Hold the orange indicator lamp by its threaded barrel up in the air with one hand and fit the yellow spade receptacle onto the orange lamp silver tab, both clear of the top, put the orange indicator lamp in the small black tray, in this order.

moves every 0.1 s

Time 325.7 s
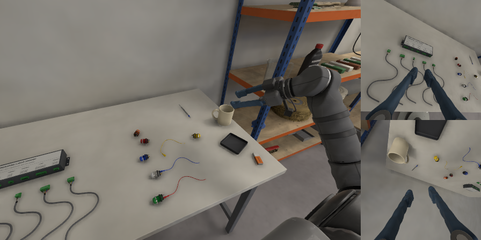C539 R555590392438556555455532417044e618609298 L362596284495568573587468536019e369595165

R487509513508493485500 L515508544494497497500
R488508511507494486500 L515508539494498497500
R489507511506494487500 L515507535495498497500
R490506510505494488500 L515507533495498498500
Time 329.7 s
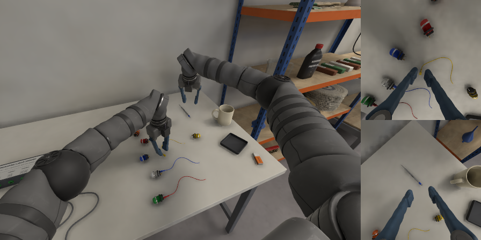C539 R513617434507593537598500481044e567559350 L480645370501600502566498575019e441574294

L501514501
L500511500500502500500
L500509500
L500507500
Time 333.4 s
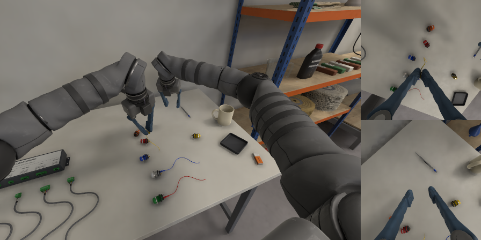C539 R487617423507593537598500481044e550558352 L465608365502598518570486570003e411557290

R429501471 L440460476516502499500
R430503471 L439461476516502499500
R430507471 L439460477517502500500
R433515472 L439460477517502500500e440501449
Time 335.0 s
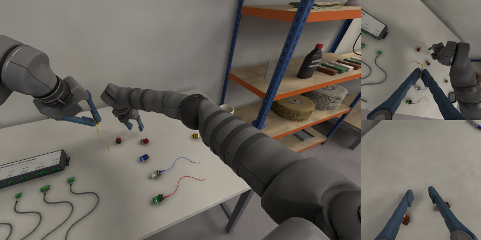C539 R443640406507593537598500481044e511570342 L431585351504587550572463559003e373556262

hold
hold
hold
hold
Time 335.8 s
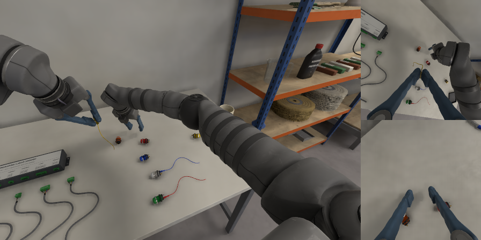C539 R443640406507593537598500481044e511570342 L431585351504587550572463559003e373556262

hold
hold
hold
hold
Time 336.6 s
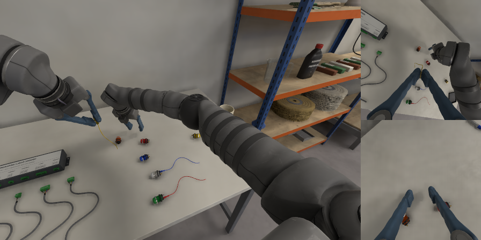C539 R443640406507593537598500481044e511570342 L431585351504587550572463559003e373556262

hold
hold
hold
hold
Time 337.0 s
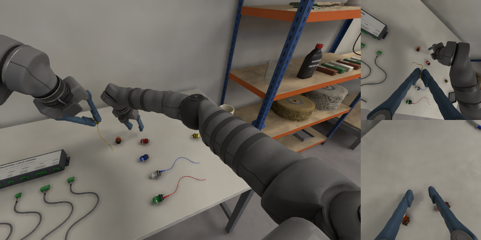C539 R443640406507593537598500481044e511570342 L431585351504587550572463559003e373556262

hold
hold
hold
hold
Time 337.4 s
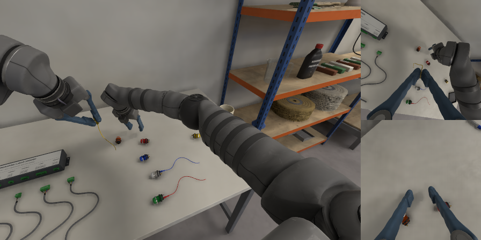C539 R443640406507593537598500481044e511570342 L431585351504587550572463559003e373556262

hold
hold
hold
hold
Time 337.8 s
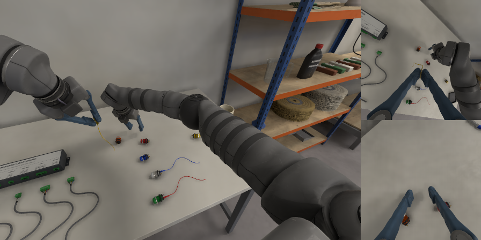C539 R443640406507593537598500481044e511570342 L431585351504587550572463559003e373556262

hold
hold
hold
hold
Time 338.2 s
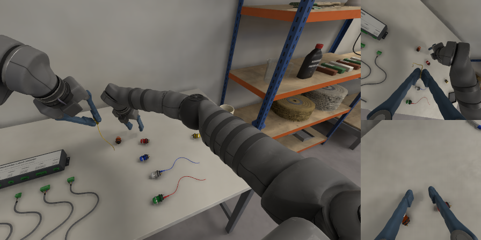C539 R443640406507593537598500481044e511570342 L431585351504587550572463559003e373556262

hold
R490500494500492500500 L493500497504503495500
R480499488499485500500 L485501493509505491500
R470499482499479500500 L478502489514507487500
R466498480499477500500 L476502487516508485500
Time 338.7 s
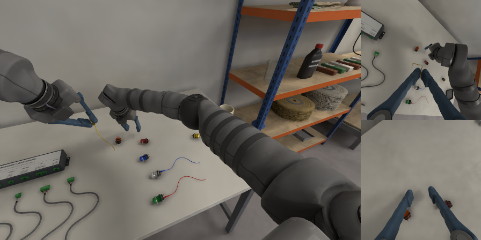C539 R438640403503593537600500493044e511570342 L428585350512582555571454553003e368563256

R466499479500477500500 L476502487516509485500
R466499479500476500500 L477502487515508486500
R466500479501477501500 L482501490511506490500
R468502481501478501500 L490501494507503494500
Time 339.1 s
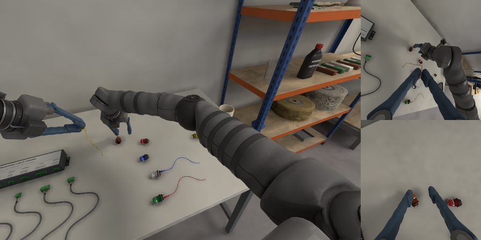C539 R428639396494593536598500518044e508570341 L421586346529570566567436538003e361577240

R477502486501484501500 L496500498
L499500500
R495501497500496500500
hold
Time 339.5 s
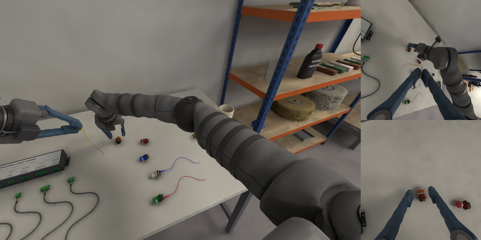C539 R422640393488593536595500532044e507570340 L420586345531567567566434536003e361579237

hold
R500500500
hold
hold
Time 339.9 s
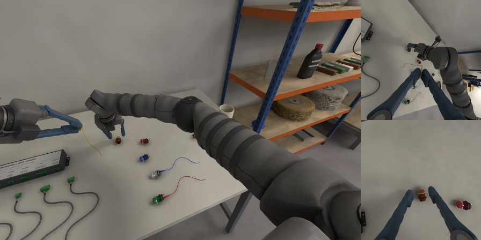C539 R422640393488593535595500532044e507570340 L420586345531567567566434536003e361579237

R500506500
R500512500500499500500
R500517500
R500517500
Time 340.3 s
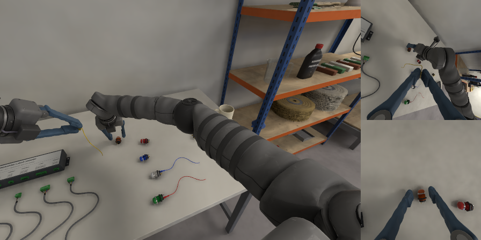C539 R422643393488593535594500533044e507572339 L420586345531567567566434536003e361579237

R500515500
R500514500
R500510500
R500506500
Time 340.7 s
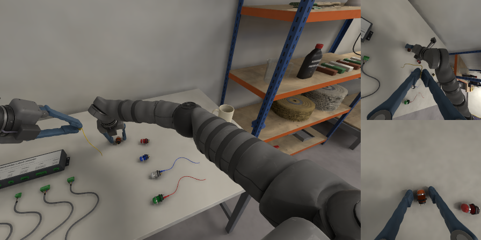C539 R422647393488593535594500533044e506574339 L420586345531567567566434536003e361579237

hold
R500501500
R500501500500500500460
R500500500500500500460
R500500500500500500460
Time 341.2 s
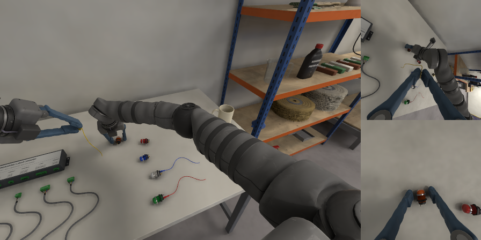C539 R422648393488593535594500533044e506575338 L420586345531567567566434536003e361579237

hold
R500500500500500500465
hold
R500497500
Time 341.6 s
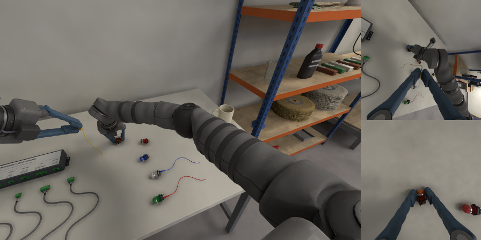C539 R422648393488593535594500533023e506575338 L420586345531567567566434536003e361579237

R500483500
R501467500499501501500e506484506
R505456496497505503500e513479510
R508455492494510505500e518479512
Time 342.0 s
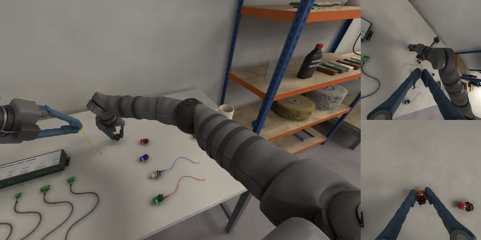C539 R422641393487593535595501532023e508571340 L420586345531567567566434536003e361579237

R512462488491514507500
R514472486488517508500
R516480485487519509500
R517485484486521509500
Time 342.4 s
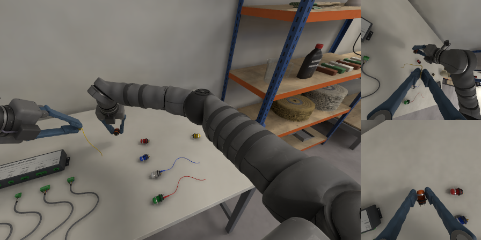C539 R426630389484595528598512515023e515566344 L420586345531567567566434536003e361579237

R517487483486521508500
R517488484486521507500
R517489484486521507500
R517489484486521506500
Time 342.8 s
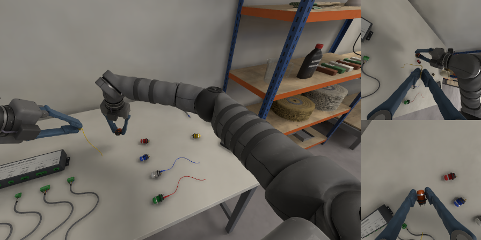C539 R431626384481597517597521490023e523566347 L420586345531567567566434536003e361579237

R517488484486521506500
R516488484485521505500
R517488484485521504500e519506504
R516488484485521504500
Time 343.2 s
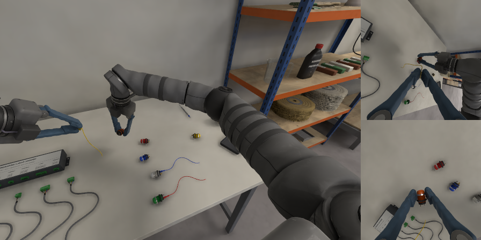C539 R436622379478597507591523464023e530567349 L420586345531567567566434536003e361579237

R517488484485521503500
R517488484485521503500
R517488484485521502500
R517487484484521501500
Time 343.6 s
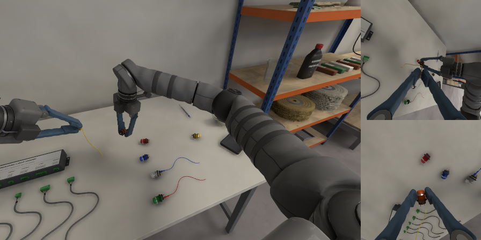C539 R442619374475597497579519441023e536570350 L420586345531567567566434536003e361579237

R517488484484521501500
R517488483484520500500
R517488484484520499500
R516487484484520499500
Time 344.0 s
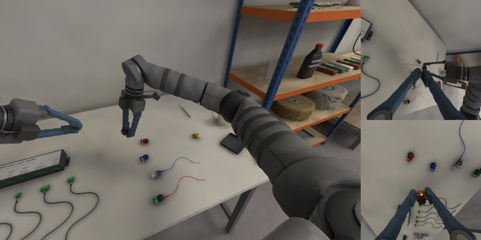C539 R447615368473595487563508423023e542571350 L420586345531567567566434536003e361579237

R516487484483520498500
R517488484483520498500
R517488484483520497500e514509499
R517488484483520496500
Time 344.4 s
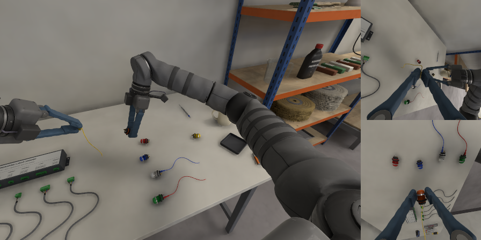C539 R452611364470592476545491411023e547573350 L420586345531567567566434536003e361579237

R517487484483520496500
R517487484483519495500
R517487484483519495500
R517488484483519494500 L503500502
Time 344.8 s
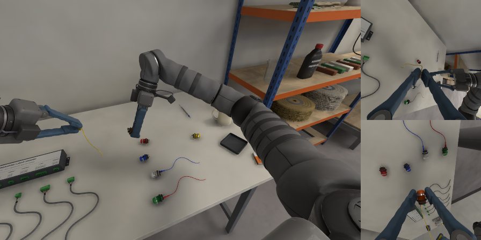C539 R457607359468589467524473407023e552575350 L420586345531567567566434536003e361579237

R517488484483518493500 L519500510
R517487484483518493500 L539500520
R517487484483518492500 L554500529501500500500
R517487484482518492500 L561500532
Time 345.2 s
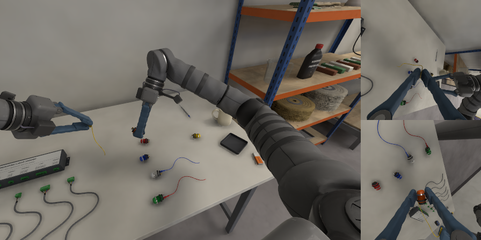C539 R463603354467584457502456410023e556577350 L429586350531567567566434536003e364579245

R517487484482517491500 L563500533502500499500
R517487484482517491500 L563500531
R517487484482516490500e511512496 L557503521
R516488484483515491500 L548504509
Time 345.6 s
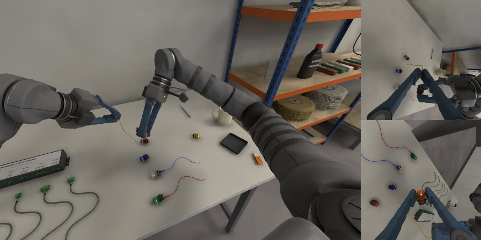C539 R468599348466578448481440422023e560580349 L448586360532566568565433535003e375578261

R512491488488511493500 L536508496
L527508489
R503498498497502498500 L517507489
L509504493
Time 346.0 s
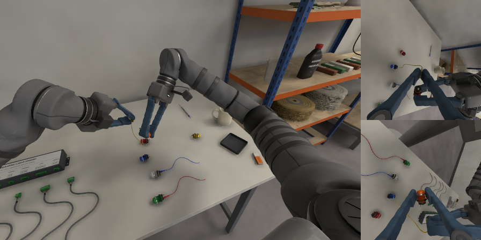C539 R471597346465575443470434431023e562582348 L458588358532566568565432535003e378580265

hold
hold
hold
hold
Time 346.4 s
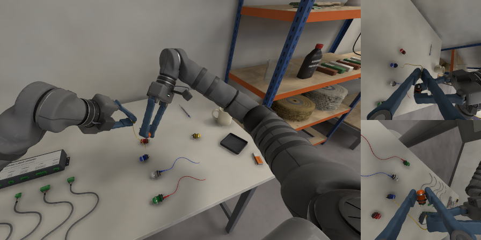C539 R471597346465574443470434431023e562582348 L459589357532566568565432535003e378580265

L500500500
hold
hold
hold
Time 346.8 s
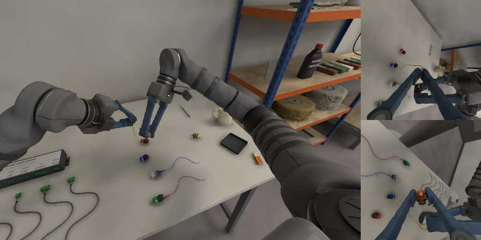C539 R471597346465574443470434431023e562582348 L459589357532566568565432535003e378580265

hold
hold
hold
hold
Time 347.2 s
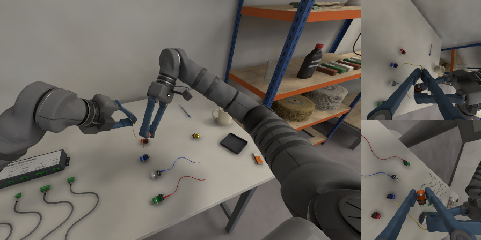C539 R471597346465574443470434431023e562582348 L459589357532566568565432535003e378580265

hold
hold
hold
hold
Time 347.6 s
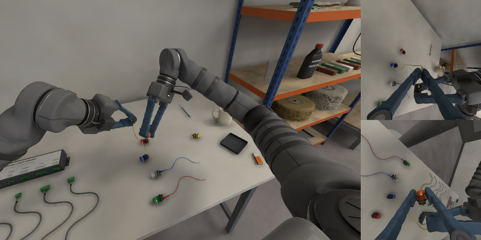C539 R471597346465574443470434431023e562582348 L459589357532566568565432535003e378580265

hold
hold
hold
hold
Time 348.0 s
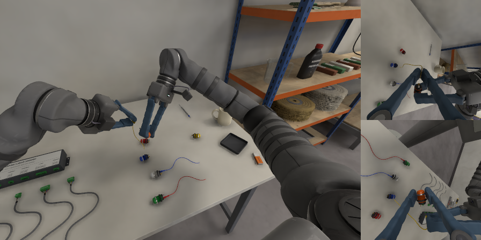C539 R471597346465574443470434431023e562582348 L459589357532566568565432535003e378580265

hold
hold
L505501496499498501500
L509503492498497502500
L512504490
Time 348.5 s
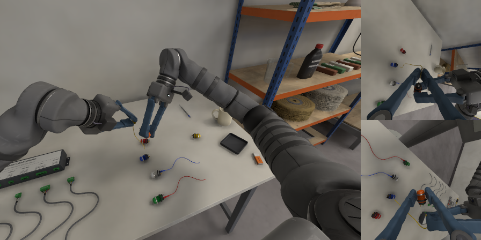C539 R471597346465574443470434431023e562582348 L460589357531566568565433536003e379579265

L511505490
L508505492499499501500
L506503494
L505502495
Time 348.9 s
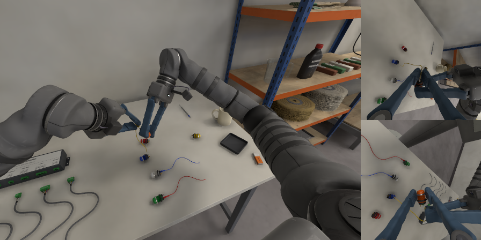C539 R471597346465574443470434431023e562582348 L463590354528568568565434538003e380579267

L504502496
L504502497
L504502497
hold
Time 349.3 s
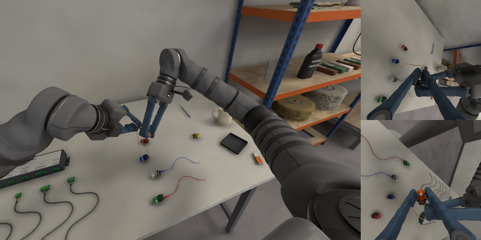C539 R471597346466574443470434431023e562582348 L464591353528568568565435538003e380579267

hold
hold
hold
hold
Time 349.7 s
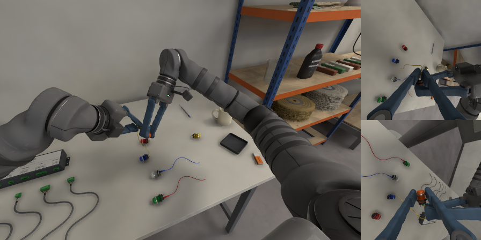C539 R472597345466574443470434431023e562582348 L464591353528568568565435538003e380579267

R497499502 L504501497
R496498503 L505502496
hold
hold
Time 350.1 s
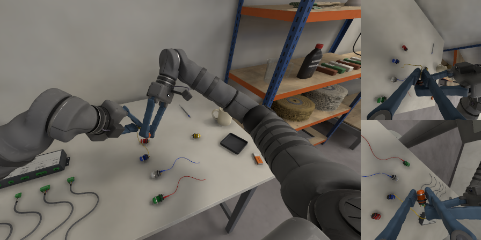C539 R471597345466574442470433432023e561582348 L464591353527567569565435538003e380579267

hold
hold
R496498504 L507503495
R496497505
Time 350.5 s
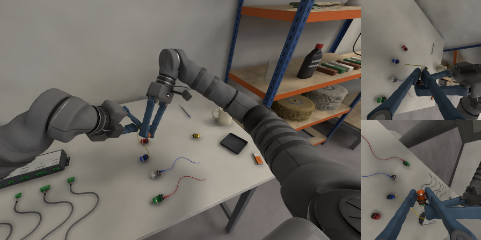C539 R471597345466574442470433432023e561582348 L464591353527567569565435538003e380579267

hold
hold
hold
hold
